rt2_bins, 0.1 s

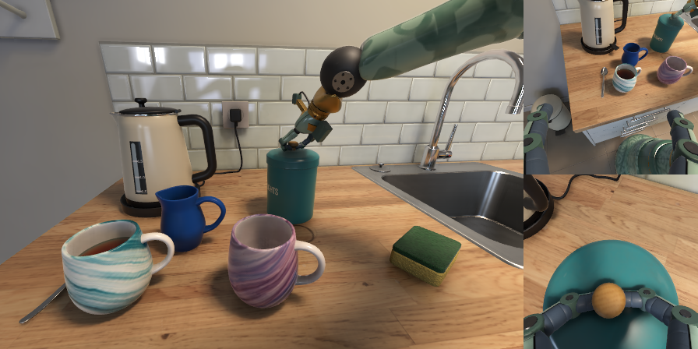R 238 -486 142, 55 -29 -78, -45 -89 1, 9, tips 0 -11 83, 0 9 84. L 325 58 302, 25 -76 -60, -95 -30 -1, 83, tips 0 50 96, 0 -49 97. Camera 76 -82 244, 47 -82 -34, -87 -50 0

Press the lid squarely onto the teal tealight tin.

0 128 128 128 128 128 128 214 128 126 128 128 130 128 128 128 128 128 128 128 0 128 128 128 128 128 128
